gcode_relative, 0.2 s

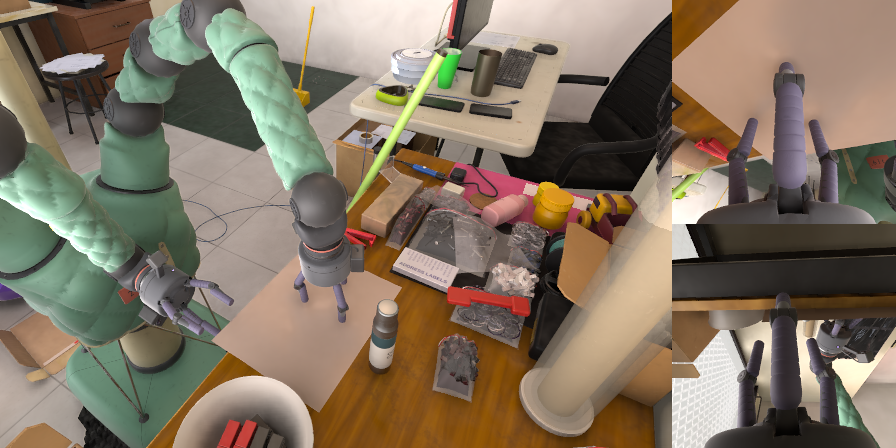R 457 -55 7, 100 -1 -5, -1 86 -50, 67. L 603 90 11, 0 11 -99, -2 -99 -11, 80. Camera 846 -292 582, -39 65 -65, 85 52 0

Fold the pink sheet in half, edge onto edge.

T1 G91 G1 X14.4 Y0.1 Z-0.6 A0.0 B0.0 C0.0 S49.0
T2 G91 G1 X0.0 Y0.0 Z0.0 A0.0 B0.0 C0.0 S79.4
